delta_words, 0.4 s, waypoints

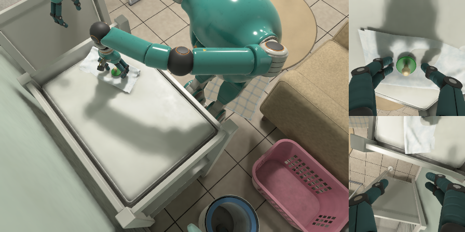R -414 756 766, 0 100 0, -47 0 -88, 80, tips 0 -49 146, 12 48 147, -12 48 147. L -253 911 607, 0 100 0, -92 0 39, 60, tips 0 39 145, 12 -38 146, -12 -38 147. Camera 1837, 0 92 40, 100 0 0

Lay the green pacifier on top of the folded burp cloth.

R right 0 open 1t500500500i500500500m500500500 L right 24 up 90 near 2 open 1t500500500i500500500m500499500
